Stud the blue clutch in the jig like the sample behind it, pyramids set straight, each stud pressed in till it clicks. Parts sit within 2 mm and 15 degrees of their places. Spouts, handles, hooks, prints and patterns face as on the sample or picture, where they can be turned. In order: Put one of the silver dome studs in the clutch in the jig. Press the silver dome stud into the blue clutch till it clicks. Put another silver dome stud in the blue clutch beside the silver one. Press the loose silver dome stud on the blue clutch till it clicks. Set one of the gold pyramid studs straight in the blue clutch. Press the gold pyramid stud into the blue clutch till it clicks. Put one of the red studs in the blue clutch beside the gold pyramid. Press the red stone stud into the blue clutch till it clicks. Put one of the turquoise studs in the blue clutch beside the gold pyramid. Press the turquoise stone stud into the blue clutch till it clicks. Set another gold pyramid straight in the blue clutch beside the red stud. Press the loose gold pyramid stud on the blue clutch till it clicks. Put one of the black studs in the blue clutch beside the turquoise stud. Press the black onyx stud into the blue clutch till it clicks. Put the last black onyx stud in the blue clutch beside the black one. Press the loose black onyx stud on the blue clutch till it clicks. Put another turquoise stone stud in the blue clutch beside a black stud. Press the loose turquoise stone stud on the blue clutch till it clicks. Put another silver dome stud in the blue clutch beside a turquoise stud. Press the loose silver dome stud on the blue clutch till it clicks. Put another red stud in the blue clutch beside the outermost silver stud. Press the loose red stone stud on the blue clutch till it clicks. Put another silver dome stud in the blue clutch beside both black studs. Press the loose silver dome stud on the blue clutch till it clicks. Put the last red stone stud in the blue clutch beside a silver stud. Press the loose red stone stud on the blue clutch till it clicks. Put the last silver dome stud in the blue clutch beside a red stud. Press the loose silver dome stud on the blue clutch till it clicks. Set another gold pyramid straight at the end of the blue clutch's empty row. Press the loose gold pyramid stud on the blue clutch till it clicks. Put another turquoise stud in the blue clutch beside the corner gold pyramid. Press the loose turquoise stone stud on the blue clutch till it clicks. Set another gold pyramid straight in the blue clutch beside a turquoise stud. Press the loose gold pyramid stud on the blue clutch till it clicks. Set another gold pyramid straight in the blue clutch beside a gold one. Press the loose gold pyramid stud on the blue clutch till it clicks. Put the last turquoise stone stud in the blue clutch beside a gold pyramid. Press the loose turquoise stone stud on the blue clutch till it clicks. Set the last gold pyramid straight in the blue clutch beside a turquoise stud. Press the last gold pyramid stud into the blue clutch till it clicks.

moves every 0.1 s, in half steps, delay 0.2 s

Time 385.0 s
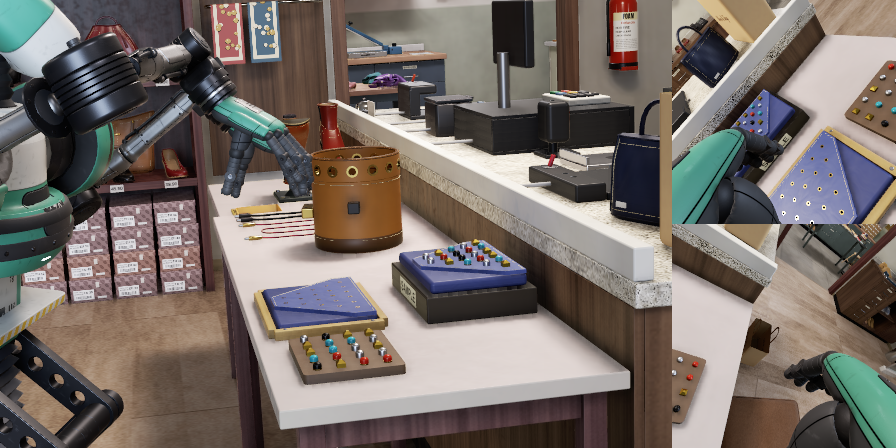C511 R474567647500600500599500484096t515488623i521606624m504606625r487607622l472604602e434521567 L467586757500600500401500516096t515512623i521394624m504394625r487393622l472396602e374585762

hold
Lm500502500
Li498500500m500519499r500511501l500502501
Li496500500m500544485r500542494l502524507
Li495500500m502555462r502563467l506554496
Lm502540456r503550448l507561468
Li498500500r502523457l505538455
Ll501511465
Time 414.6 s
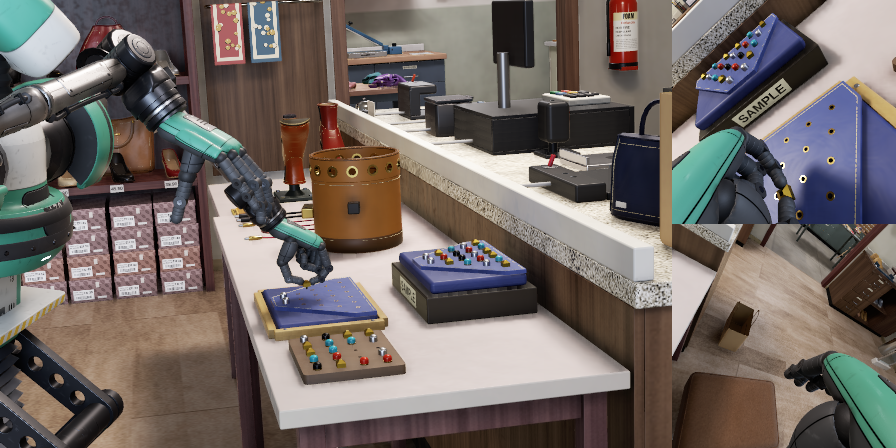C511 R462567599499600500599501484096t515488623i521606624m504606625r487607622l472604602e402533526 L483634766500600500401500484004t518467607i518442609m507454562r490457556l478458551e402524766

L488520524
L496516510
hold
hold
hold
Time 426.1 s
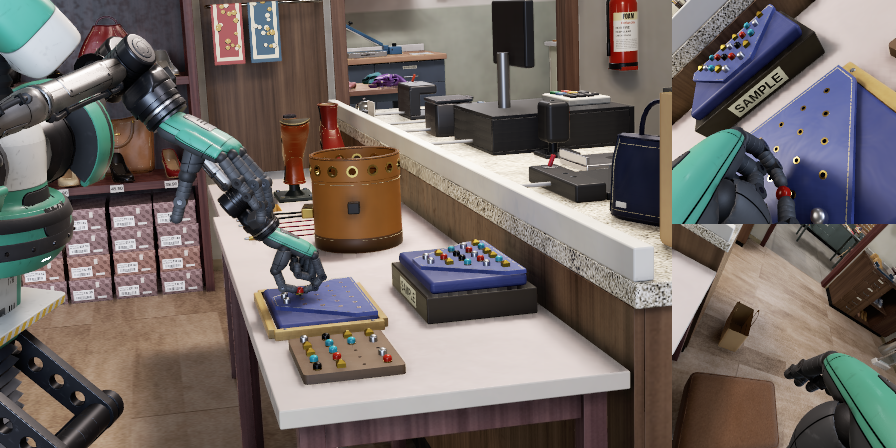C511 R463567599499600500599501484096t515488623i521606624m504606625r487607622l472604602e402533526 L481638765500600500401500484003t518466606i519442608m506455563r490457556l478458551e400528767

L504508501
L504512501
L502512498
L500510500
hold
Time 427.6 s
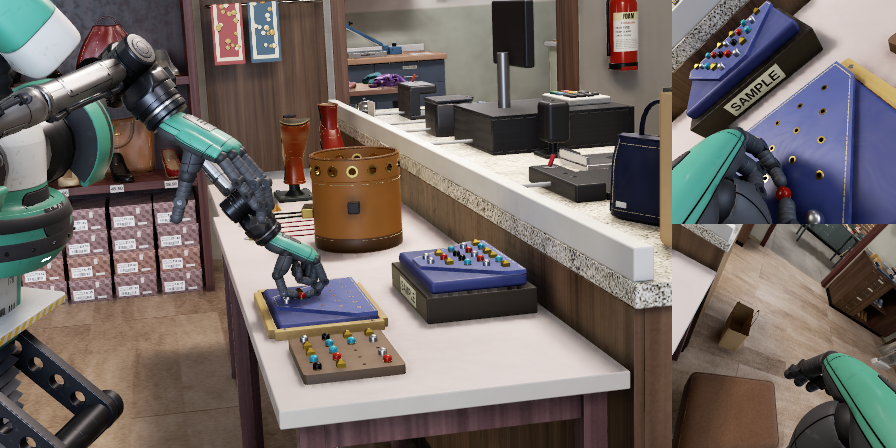C511 R463567599499600500599501484096t515488623i521606624m504606625r487607622l472604602e402533526 L481641765500600500401500484005t518468606i518441608m506455563r490457556l478458551e401530768

L500484500t500502500i499495499m500500506r500503504l500501503
L506482503m500500506r500502506l501502506
L513486504m500500506
L517494505m500501505l500500503
L517502505r500500502l500500502
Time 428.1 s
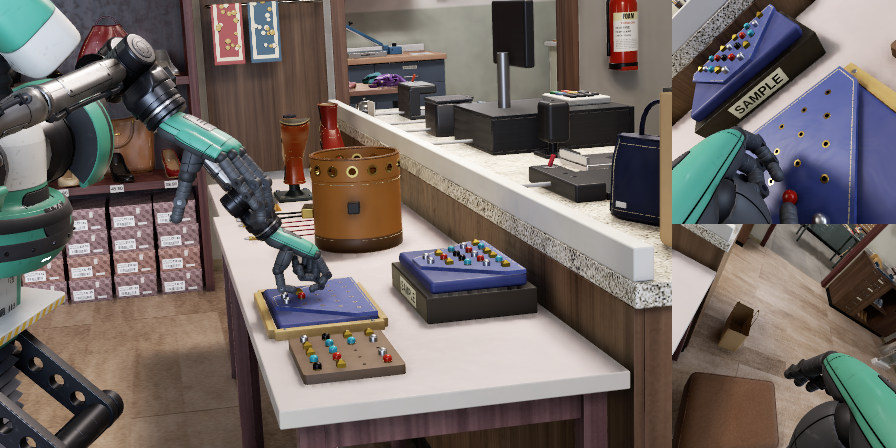C511 R462567599499600500599501484096t515488623i521606624m504606625r487607622l472604602e402533526 L482638765500600501401500484012t518472606i518434607m506456569r490460561l479460556e401528767

L512514502m500500502r500500502l500500502
L504522501r500500502
L496534499r500500502
L496548499
L500546500t500502504
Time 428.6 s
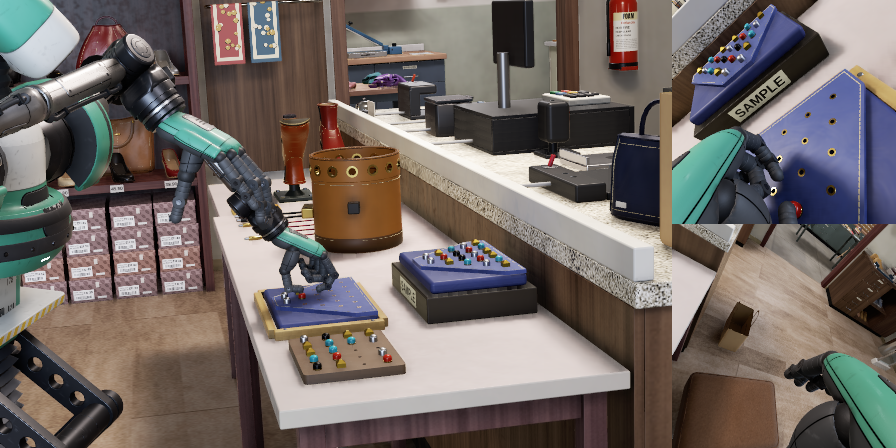C511 R462567598500600500599500484096t515488623i521606624m504606625r487607622l472604602e402533526 L485639766501600500401501484011t517471604i517434607m506457574r490460565l478461559e404529767

hold
Lt501505509
Lt501506510
L505538505498500502500t501507511
Lt502508512
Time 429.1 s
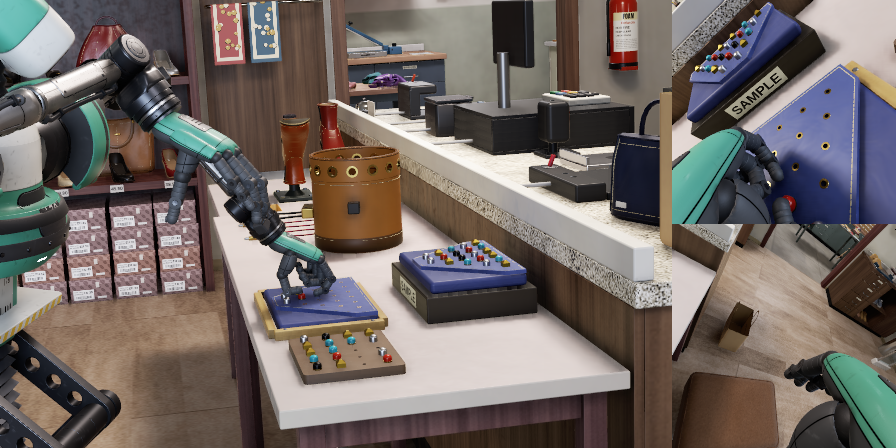C511 R461567598500600500599500484096t515488623i521606624m504606625r487607622l472604602e402533526 L484641765501600501401501484008t516469599i517434607m506456574r490460566l478460559e403532768

Lt502508512
Lt502509513
L506528503
L508508503t502510512
L506494503500502502500
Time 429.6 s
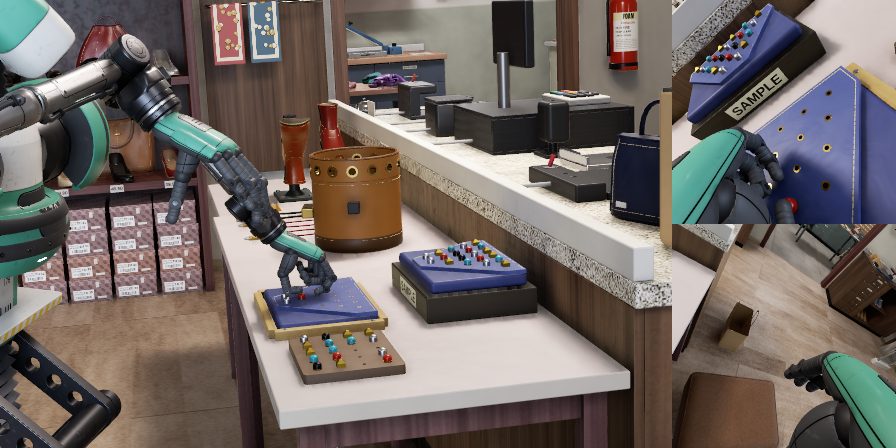C511 R461567598500600500599500484096t515488623i521606624m504606625r487607622l472604602e402533526 L484640766501600500401501484010t517470601i517434607m506456574r490460566l478460559e404531768

L504488501500506500500
L501486484500510500500t502507505
L502486462500514498500t502505502
L507488434500516498500t501501500
L514492415500518498500t499495495
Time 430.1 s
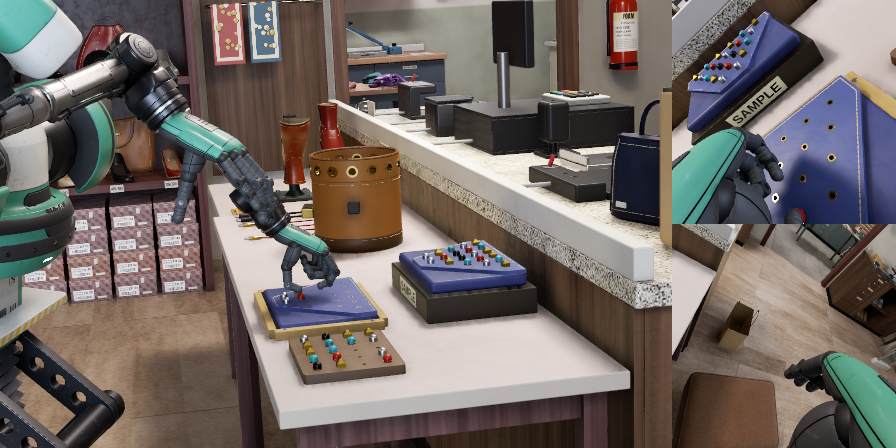C511 R463567599499600500599501484096t515488623i521606624m504606625r487607622l472604602e402533526 L486637765499600500401499488017t518477612i517434607m506456574r490460566l478460559e405526765

L516498403500518500500t498493494
L517500395500518500500e522514500
L515500393500516500500e526522500
L516500391498516500500
L516500391498518500500
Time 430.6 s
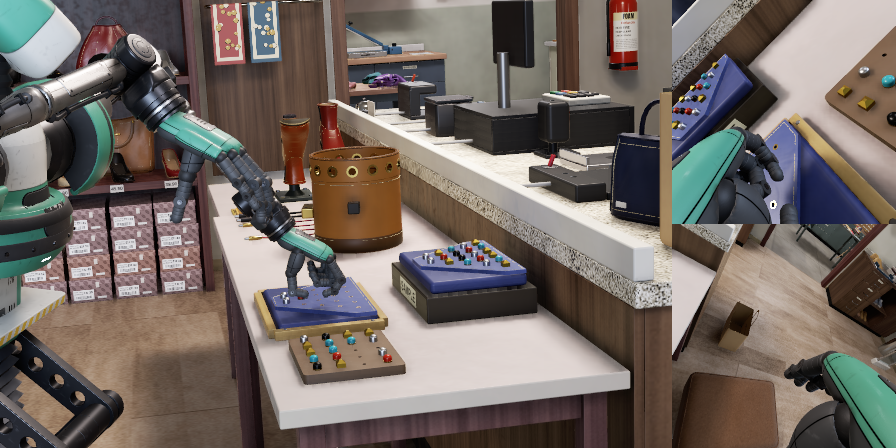C511 R463567599499600500599501484096t515488623i521606624m504606625r487607622l472604602e402533526 L489635741500600501400500504013t517473607i517434607m506456574r490460566l478460559e408528765

L516500391498518500500e528554503
L517500395500518500500e544534491
L517498395500518500500e565506472
L517500395500518500500e578484458
L517502397498518500500e579478448
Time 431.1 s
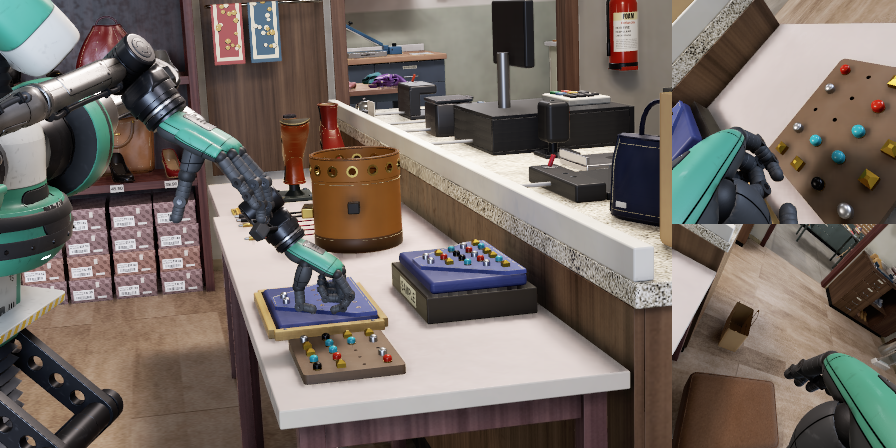C511 R462567599499600500599501484096t515488623i521606624m504606625r487607622l472604602e402532526 L493635714500600501402499519012t517472607i517434607m506456574r490460566l478460559e416537765

L514508411498518500500e569486450
L511520433498518500500e555502458
L505526458498514498500e537510472
L501524482498510498500e518516489
L501516496
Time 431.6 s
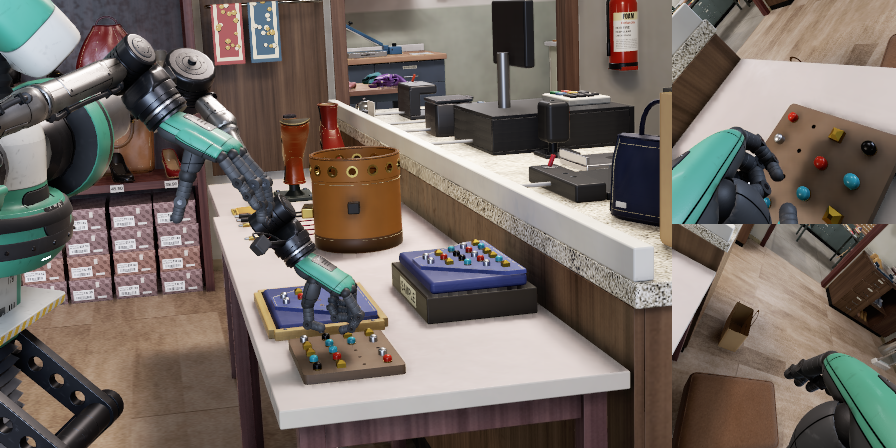C511 R463567598499600500599501484096t515488623i521606624m504606625r487607622l472604602e402532526 L497638692499600501406499534012t517472607i517434607m506456574r490460566l478460559e434534753

hold
L498502502
hold
hold
L500510500
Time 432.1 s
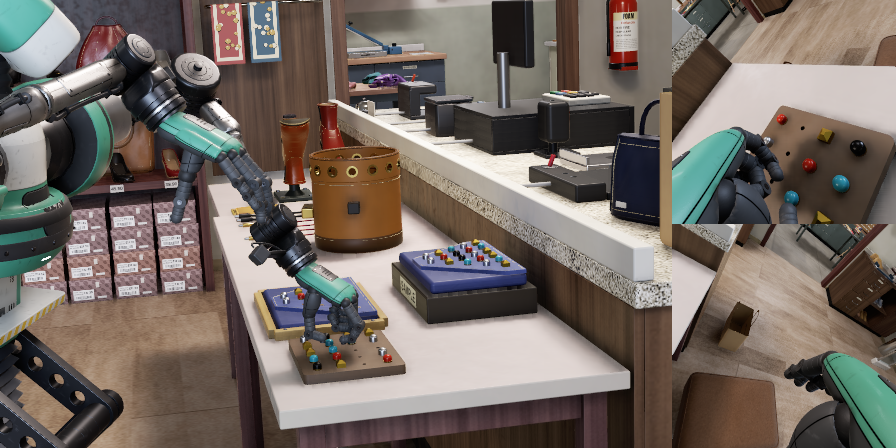C511 R462567599499600500599501484096t515488623i521606624m504606625r487607622l472604602e402533526 L496641691500600500407500537012t517472607i517434607m506456574r490460566l478460559e437536752

L500520502
L500522502
L500516502
L500508500
hold
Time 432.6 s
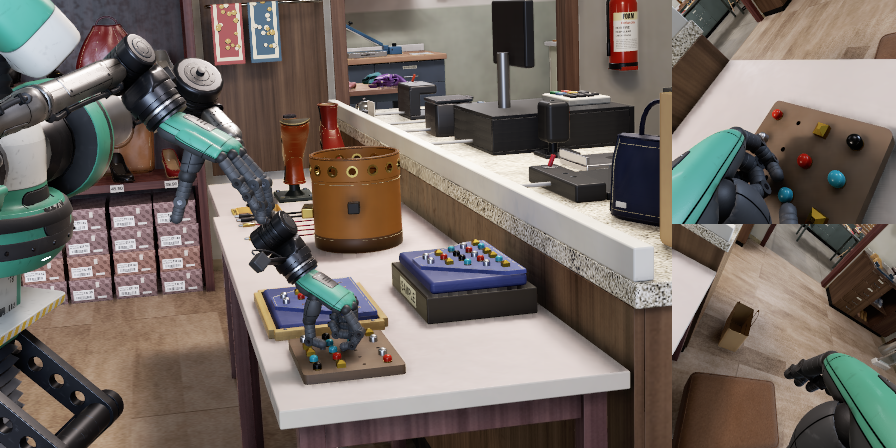C511 R463567599499600500599501484096t515488623i521606624m504606625r487607622l472604602e402533526 L497644691500600500407500537012t517472607i517434607m506456574r490460566l478460559e437539751

hold
Li500502500
Lt500498500i500505500
Lt500497500
Lt500496500i500505500
Li500505500
Lt500497500i500505500
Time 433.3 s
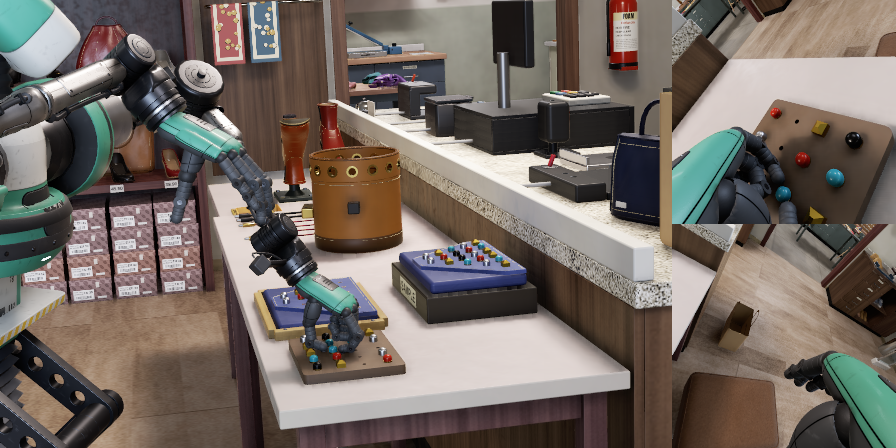C511 R463567599499600500599501484096t515488623i521606624m504606625r487607622l472604602e402533526 L497645691500600500407500537009t517471607i518438608m506456574r490460566l478460559e437540751

Lt500497500i500505500
Lt500501499i500501499
Lt501499498i501502498m500500499r500500499
Lt501496497i501504497m500500497r500500497l501500498
L500498500t501495498i501505498
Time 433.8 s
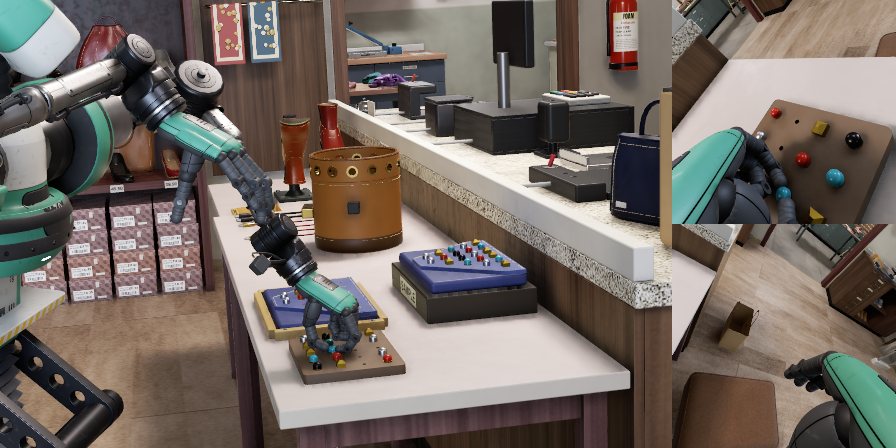C511 R463567599499600500599501484096t515488623i521606624m504606625r487607622l472604602e402533526 L497645691500600500407500537003t517468607i518442608m506456574r490460566l478460559e437540751

L500492500m500500497r500500497l501500497
L500482500i501506497m500500497r500500497
L499464506500496500500t499498499i500504498m500500497l500500498
L499450518500492500500t499499499m500500497r500500497l500500498
L496450550500486500500m500500497r500499498
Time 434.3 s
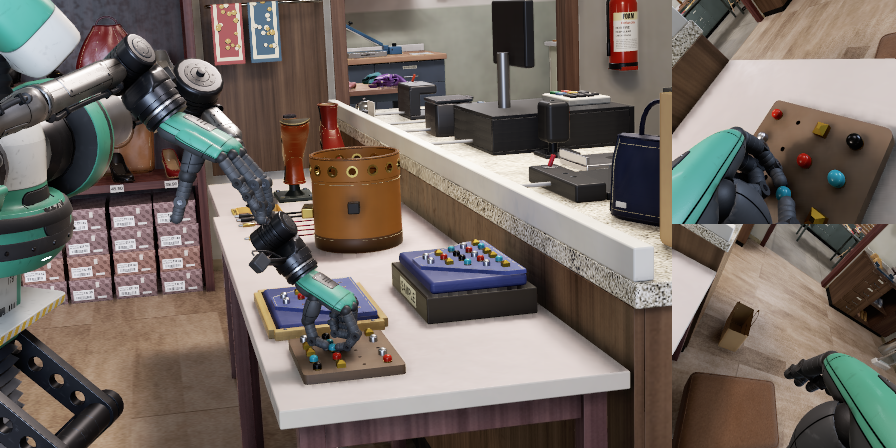C511 R463567599499600500599501484096t515488623i521606624m504606625r487607622l472604602e402533526 L496644691500600500407500537002t518467606i519442608m506456570r490460562l479460556e437538752

L493462582500484500500t500498499l500499499
L487480605500482502500l500499499e426492547
L485494615500484502500t500497499i501505498m500499499r500499499l500499499e427496541
L487500617500484500500t500496498i501506497m500499498r500499498l500499498e434488530
L487502617502482500500
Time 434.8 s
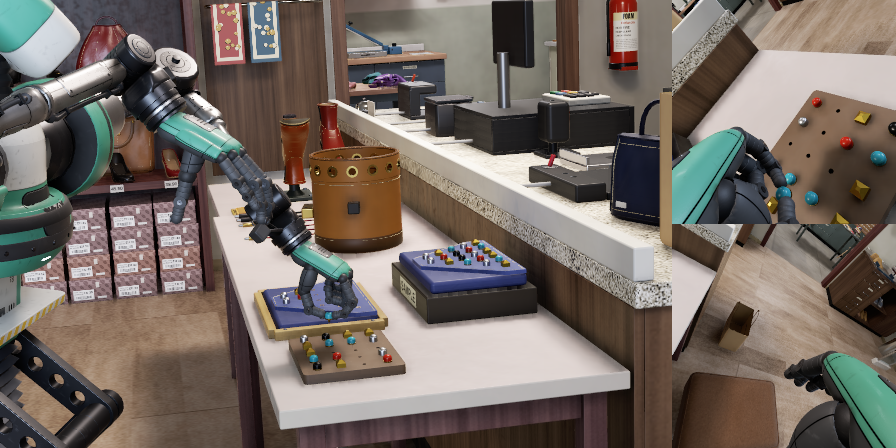C511 R463567598499600500599501484096t515488623i521606624m504606625r487607622l472604602e402533526 L495634703501600500404501528002t518467606i518442608m506456566r490459559l479460554e424533760

L486500621502482500500t500495497i501507496m500500498r499499498l500499498
L486498621502482500500
L486498623502482500500t500496498i501506497
L486500621502482502500t500497498r500499499
L486500621502482502500t500499499i501504498r500499500
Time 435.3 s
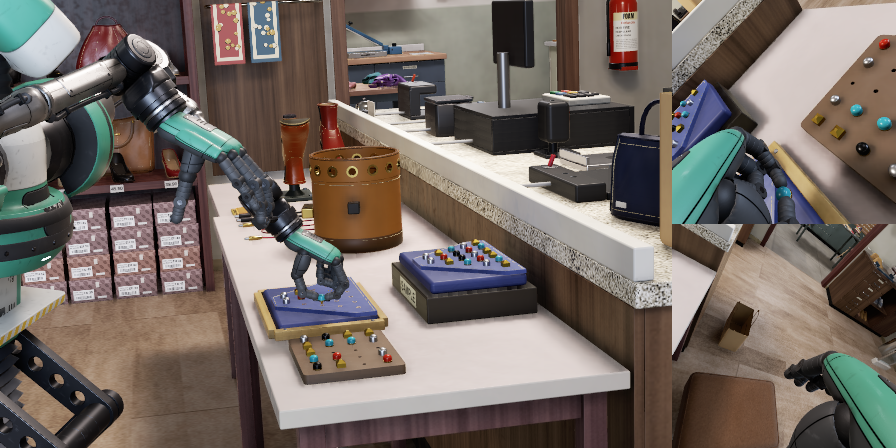C511 R463567599499600500599501484096t515488623i521606624m504606625r487607622l472604602e402533526 L492634736501600499401501512003t518467606i518442608m506455563r490458557l478458551e411528765

L487500619502482500500m500500502r500500501l501501501
L487500615500482500500r500501502l501501502
L489502608500484500500m500500503r500501502
L490510587502484500500
L493518566502484500500m500500501
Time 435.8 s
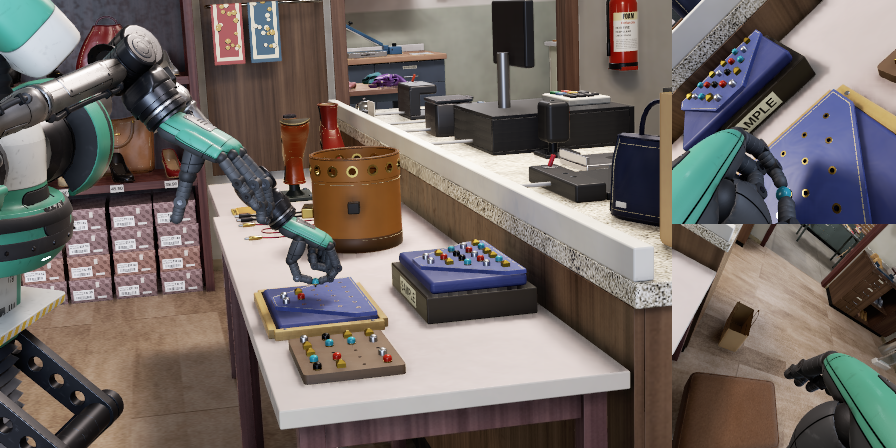C511 R463567599499600500599501484096t515488623i521606624m504606625r487607622l472604602e402533526 L488634766500600500400500496003t518467606i519442608m506456565r490458557l478459552e409522763

L496522538500486500500t500498499i501505497m500500499
L497520516500492500500r500500499l500500499
hold
Lm500500499r500499499
hold
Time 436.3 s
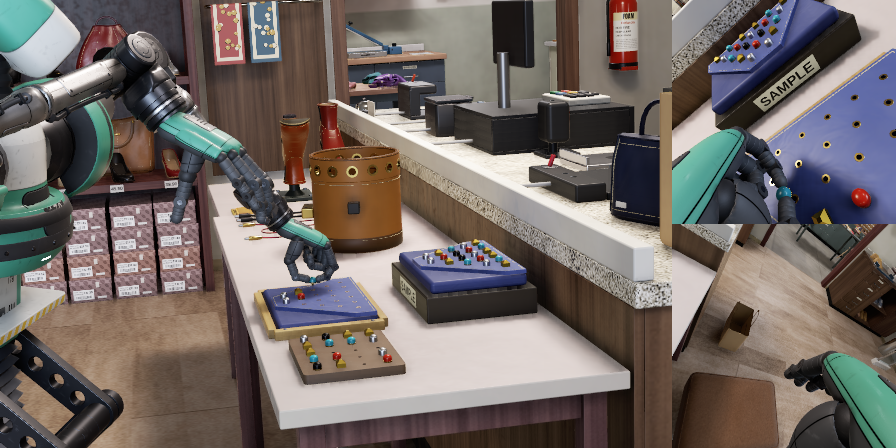C511 R463567599499600500599501484096t515488623i521606624m504606625r487607622l472604602e402533526 L487638781500600499401500484003t518467606i519442608m506456565r490458558l478459553e410526764

hold
L500504498
L498508498
L498512498
L500514500
